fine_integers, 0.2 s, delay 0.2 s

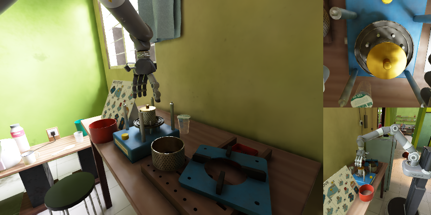R 682 102 258, 1 0 -100, 15 99 0, 144, tips 0 -84 176, 30 83 179, 0 83 178, -30 83 178. Base. Camera 233 -449 400, 67 69 -28, 70 -71 -7
68220,10247,25783,2358,31259,23,14356,0,-8403,17621,3034,8297,17851,0,8283,17810,-3034,8254,17824,0,0,0

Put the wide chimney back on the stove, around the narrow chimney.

64673,1281,25915,2378,31315,16,14398,0,-8486,17621,3034,8286,17866,0,8295,17808,-3034,8245,17839,14,0,-3
